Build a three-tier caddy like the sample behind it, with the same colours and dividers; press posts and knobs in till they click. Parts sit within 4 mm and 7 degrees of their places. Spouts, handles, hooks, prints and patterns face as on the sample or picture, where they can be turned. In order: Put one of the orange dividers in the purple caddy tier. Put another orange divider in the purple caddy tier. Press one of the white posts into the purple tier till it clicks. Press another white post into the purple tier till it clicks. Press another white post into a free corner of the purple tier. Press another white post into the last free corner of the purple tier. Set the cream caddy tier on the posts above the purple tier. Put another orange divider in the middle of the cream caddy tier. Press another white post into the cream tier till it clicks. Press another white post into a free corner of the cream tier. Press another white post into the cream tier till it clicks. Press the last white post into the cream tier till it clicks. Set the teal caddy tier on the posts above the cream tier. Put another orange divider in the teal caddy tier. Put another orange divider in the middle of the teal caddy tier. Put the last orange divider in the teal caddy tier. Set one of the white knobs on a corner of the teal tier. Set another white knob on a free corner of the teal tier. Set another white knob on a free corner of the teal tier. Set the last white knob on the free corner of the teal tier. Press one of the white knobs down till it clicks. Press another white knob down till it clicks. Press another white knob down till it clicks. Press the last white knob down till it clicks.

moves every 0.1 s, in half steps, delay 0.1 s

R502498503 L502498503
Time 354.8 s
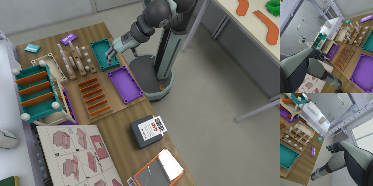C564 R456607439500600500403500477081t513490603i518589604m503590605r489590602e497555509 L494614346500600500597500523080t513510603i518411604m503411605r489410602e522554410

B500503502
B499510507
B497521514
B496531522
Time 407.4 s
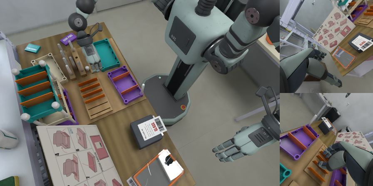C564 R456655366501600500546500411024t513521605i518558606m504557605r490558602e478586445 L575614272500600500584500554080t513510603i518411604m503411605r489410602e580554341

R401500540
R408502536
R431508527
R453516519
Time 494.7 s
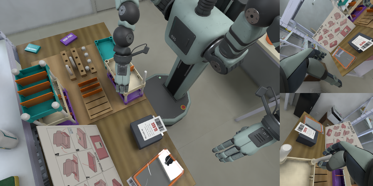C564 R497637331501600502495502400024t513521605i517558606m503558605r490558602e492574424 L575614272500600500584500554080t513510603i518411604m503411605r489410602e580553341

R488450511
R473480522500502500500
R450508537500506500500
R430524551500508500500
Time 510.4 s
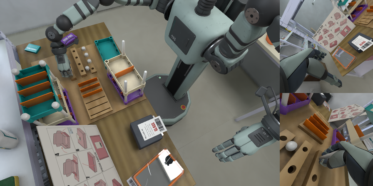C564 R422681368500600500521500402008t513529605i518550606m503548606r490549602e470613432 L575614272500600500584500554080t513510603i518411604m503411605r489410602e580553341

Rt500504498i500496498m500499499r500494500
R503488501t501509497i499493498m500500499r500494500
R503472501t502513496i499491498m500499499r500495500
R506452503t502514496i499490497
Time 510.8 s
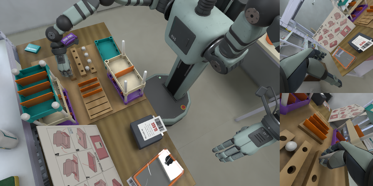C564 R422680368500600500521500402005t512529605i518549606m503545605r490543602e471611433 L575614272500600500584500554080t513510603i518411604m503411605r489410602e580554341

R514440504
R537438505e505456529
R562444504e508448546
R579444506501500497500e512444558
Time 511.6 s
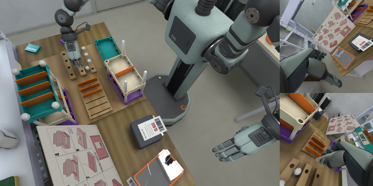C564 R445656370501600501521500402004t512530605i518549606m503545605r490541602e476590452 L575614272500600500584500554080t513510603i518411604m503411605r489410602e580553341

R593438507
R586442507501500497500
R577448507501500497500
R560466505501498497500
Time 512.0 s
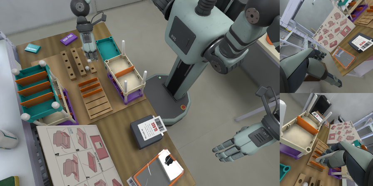C564 R464643371502600501520501402004t511530605i518549606m503545605r490541602e481583460 L575614272500600500584500554080t513510603i518411604m503411605r489410602e580554341

R540484503t504513496m501498499
R522506502501500497500
R508518502
R504516503
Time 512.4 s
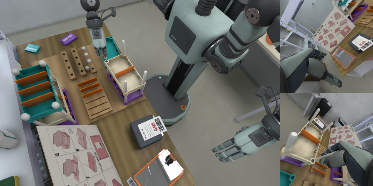C564 R471642372503600502521501402004t512530605i518549606m504545605r490541602e482583462 L575614272500600500584500554080t513510603i518411604m503411605r489410602e580554341

Re493510499
hold
hold
hold
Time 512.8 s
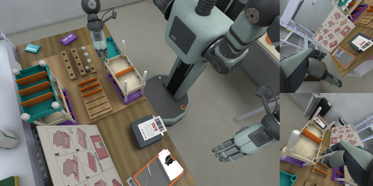C564 R471643372504600502521501402004t513530605i518549606m504545605r490541602e481584462 L575614272500600500584500554080t513510603i518411604m503411605r489410602e580553341

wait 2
R501500502
R502504503499500503500
R503508505500500504500
R503510505500500504500
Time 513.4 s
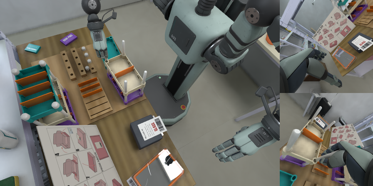C564 R471644372502600502521501402004t513530605i518549606m504545605r490541602e481584462 L575614272500600500584500554080t513510603i518411604m503411605r489410602e580553341

R501510502
R501510497
R500508496
R501508497
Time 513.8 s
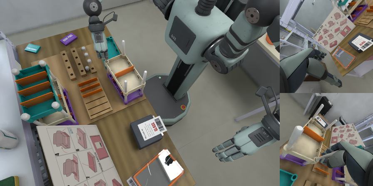C564 R471646372501600502521501402004t513530605i518549606m504545605r490541602e480585462 L575614272500600500584500554080t513510603i518411604m503411605r489410602e580553341

R501508502
R502508503
R501508502
hold
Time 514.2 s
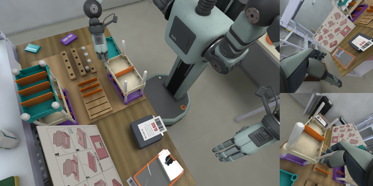C564 R471648372501600502521501402004t513530605i518549606m504545605r490541602e480585461 L575614272500600500584500554080t513510603i518411604m503411605r489410602e580553341

hold
R503500501
R503506501
R501514502t502509497i499492497
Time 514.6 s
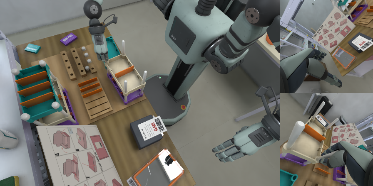C564 R471649372501600502521501402004t513530605i518549606m504545605r490541602e480586461 L575614272500600500584500554080t513510603i518411604m503411605r489410602e580553341

R502522503t501503499i500497499m500499500
R502530503t500499500i500501500m500501500
R500536504r500501500
R499540507i500502500m500502500r500502500
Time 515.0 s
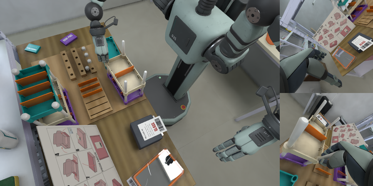C564 R471651372500600500521500402008t512527605i518550606m504545604r490541602e479587461 L576614272500600500584500554080t513510603i518411604m503411605r489410602e580553341

R499538507t500501499i500502500m500502500
Rt501500499i500504500m500504500r500504500
Rt501498499i500506500m500508501r500507500
Rt501495499i500507500m500510501r500515500
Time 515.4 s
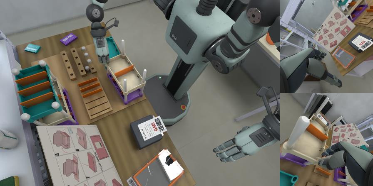C564 R472652371500600501521501402018t512523605i518555606m504551605r490547602e479587461 L576614272500600500584500554080t513510603i518411604m503411605r489410602e580554341

Rt501496499m500508501
Ri500502499r500508500
Rt500500499r500504500
Rt500501500
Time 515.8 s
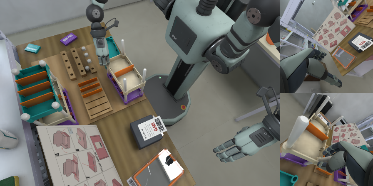C564 R472652371500600501521501402025t513520604i518558605m504557606r490558602e479587461 L576614272500600500584500554080t513510603i518411604m503411605r489410602e580554341

Rr500501500
hold
R496526509
R498512505
R500494500
R499480498
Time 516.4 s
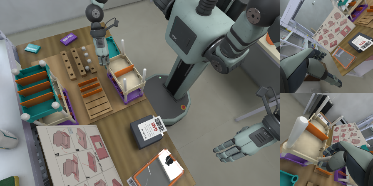C564 R471651371501600502521502402024t513521604i518558605m504557606r490558602e479586460 L575614272500600500584500554080t513510603i518411604m503411605r489410602e580554341

R500466500
R504438503
R504412503
R502398503
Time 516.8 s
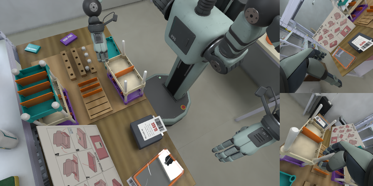C564 R471640371501600502521501402024t513521604i518558605m504557606r490558602e482581461 L575614272500600500584500554080t513510603i518411604m503411605r489410602e580553341

R500402504t500498500i500502500m500503499r500502500e524468498
R498426513501502502500t500495500i500506500m500507499r500506500e518478504
R496454521501508502500t500491500i500509500m500510500r500509500
R495478524500518500500t500489500i500511500m500511500r500511500
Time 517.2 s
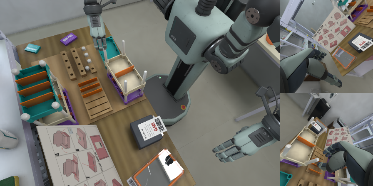C564 R471624373500600502518502402034t513516604i518563605m504563605r490563602e487576462 L575614272500600500584500554080t513510603i518411604m503411605r489410602e580553341

R497492523500526500500t500488500i500511500m500511500r500511500
R498502524500534500500t500488500i500511500m500511500r500511500
R497508527500538500500t500488500i500511500m500511500r500511500
R494512533500540500500t500488500i500509500m500511500r500511500
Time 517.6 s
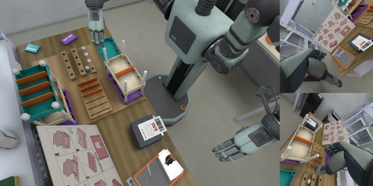C564 R470624378501600501495501400062t513502604i518577605m504577605r489577603e489576469 L575614272500600500584500554080t513510603i518411604m503411605r489410602e580553341

R494516538501538502500t500489499i500511500m500511500r500509500
R495518540499538503500t500491499i500509499m500510500r500508500
R494520538498540501500r500506499
R494520538500540500500
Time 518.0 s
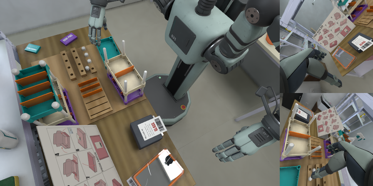C564 R468627386501600500467500406081t513490603i518588604m504589605r489588603e490578476 L575614272500600500584500554080t513510603i518411604m503411605r489410602e580553341

R493522536501538502500
R495522535501538502500r500501500
R495522532500540500500
R496522530500540500500
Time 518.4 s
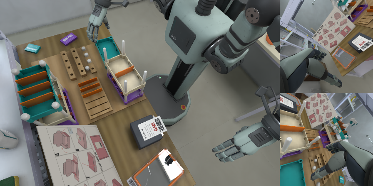C564 R466632393500600500441500419081t513489603i518589604m504590605r489590602e492579480 L575614272500600500584500554080t513510603i518411604m503411605r489410602e580553341

R497524527501538502500e499500498
R498526524501538502500
R497528523500536500500
R496540525500528500500
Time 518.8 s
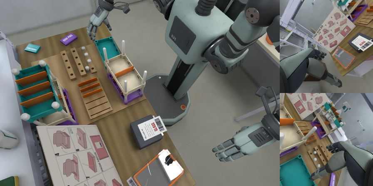C564 R465638398500600500421500438081t513489603i518589604m504590605r489590602e492578479 L575614272500600500584500554080t513510603i518411604m503411605r489410602e580554341

R498556529500516500500
R497582527500508500500
R497602520
R500606512
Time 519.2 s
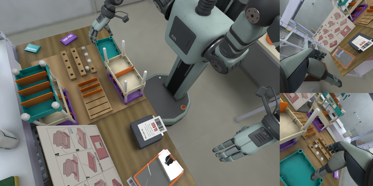C564 R464654403500600500417500445081t513489603i518589604m504590605r489590602e488584480 L575614272500600500584500554080t513510603i518411604m503411605r489410602e580554341

R503596505
R504570503
R503544501e481526490
R503520501
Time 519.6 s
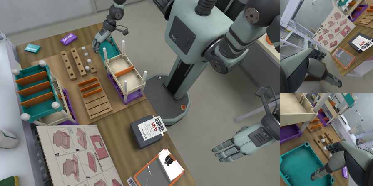C564 R464671404500600500417500445081t513489603i518589604m504590605r489590602e482591477 L575614272500600500584500554080t513510603i518411604m503411605r489410602e580554341

hold
hold
hold
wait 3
B500503495
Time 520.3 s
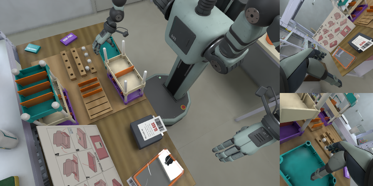C564 R464671404500600500417500445081t513489603i518589604m504590605r489590602e482592477 L575614272500600500584500554080t513510603i518411604m503411605r489410602e580554341

B500511481
B501522463
B502529452
B502528453
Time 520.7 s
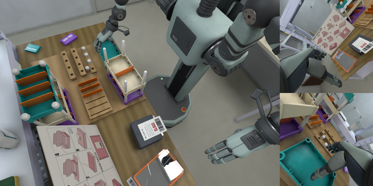C564 R467671409500600500412500452081t513489603i518589604m504590605r489590602e492592480 L566614267500600500589500546080t513510603i518411604m503411605r489410602e577554335

B501521466
B500509485
hold
hold
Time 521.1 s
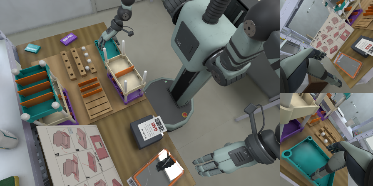C564 R470671410500600500409500458081t513489603i518589604m504590605r489590602e499592481 L560614263500600500591500541080t513510603i518411604m503411605r489410602e575554331

hold
hold
hold
hold
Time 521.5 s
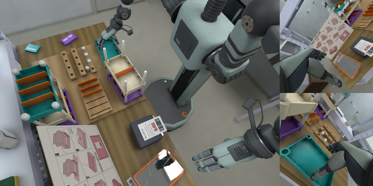C564 R470671411500600500409500458081t513489603i518589604m504590605r489590602e499592481 L560614264500600500591500541080t513510603i518411604m503411605r489410602e575554332

hold
hold
R501492502
R501486502t500498499i500503499m500502499r500502499
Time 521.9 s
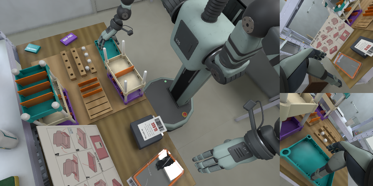C564 R470671411500600500409500458081t513489603i518589604m504590605r489590602e499592481 L560614264500600500591500541080t513510603i518411604m503411605r489410602e575554332

R499494503t500494497i500506497m500506497r500506497
R498510505t499491495i500509495m500509495r500508495
R498530505t499489494i500509494m500511493r500510494
R500542504t499489493i500513492m500511493r500508495
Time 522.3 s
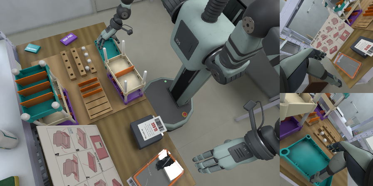C564 R469672412500600500409500458081t512481599i518595602m504598601r489598598e499593482 L560614264500600500591500541080t513510603i518411604m503411605r489410602e575554332

R501538502t500489492i500514490m500510492r500509494
R503526501t501491492i500512490m500509492r500510492
R503512501t501495495i500510492m500506495
Rt501497497i500507493
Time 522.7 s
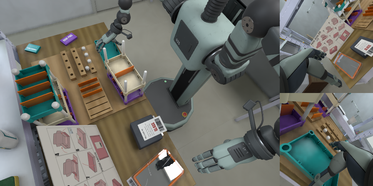C564 R469679412500600500409500458081t513470590i518608593m503610591r489609589e497596481 L560614264500600500591500541080t513510603i518411604m503411605r489410602e575554332

Ri500502497
hold
R502498499
hold
hold
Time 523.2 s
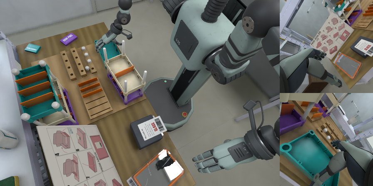C564 R469679412500600500409500458081t513468589i518610590m503611591r489611588e497596481 L560614264500600500591500541080t513510603i518411604m503411605r489410602e575554332

hold
R498504501
R495512503
R495522503
R497528502
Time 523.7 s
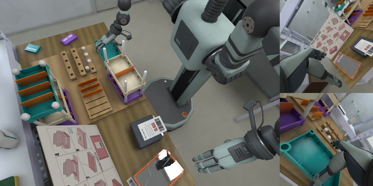C564 R468681412500600500409500458081t513468589i518610590m503611591r489611588e496597481 L560614264500600500591500541080t513510603i518411604m503411605r489410602e575554332

R501526502
R503520501
hold
R503502501
